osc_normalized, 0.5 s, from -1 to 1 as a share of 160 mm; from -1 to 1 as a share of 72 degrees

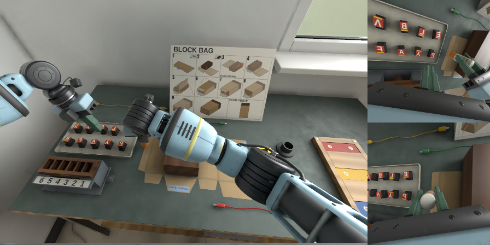R 544 143 83, 43 19 -88, 15 -98 -14, 27. L 532 290 133, -4 -34 -94, -10 -94 34, 0. Base. Head 0 49. Camera 176 0 563, 66 0 -75, 0 -100 0

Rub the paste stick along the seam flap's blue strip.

[-0.140, -0.030, 0.180, -0.019, -0.001, 0.027, 0.99, 0.000, 0.000, 0.000, 0.000, 0.000, 0.000, 1.00, 0.000, 0.000, 0.000, 0.000, 0.000]
